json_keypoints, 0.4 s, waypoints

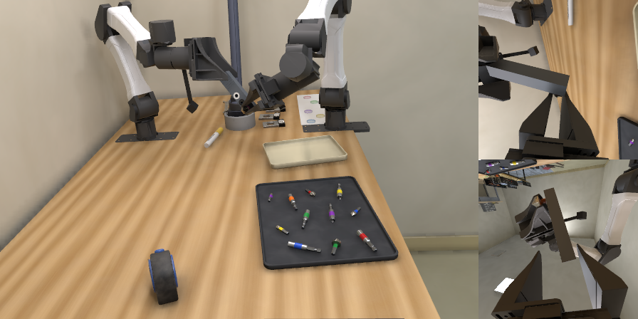R 266 11 228, 26 97 -2, -96 25 -15, 65. L 307 55 154, -9 -88 -46, 39 40 -83, 18. Camera 1298 145 466, -91 -11 -41, -8 99 -9
{"right": {"points": [235.0, -104.7, 230.5, 306.2, 0.6, 234.6, 225.3, 21.9, 222.1]}, "left": {"points": [317.1, 161.2, 209.9, 314.2, 62.9, 138.6, 299.5, 47.9, 169.7]}}

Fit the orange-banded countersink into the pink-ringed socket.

{"right": {"points": [236.0, -96.6, 201.9, 290.8, 16.4, 222.2, 212.6, 28.1, 192.6]}, "left": {"points": [328.8, 163.1, 199.9, 318.5, 61.2, 135.9, 302.4, 53.5, 156.7]}}
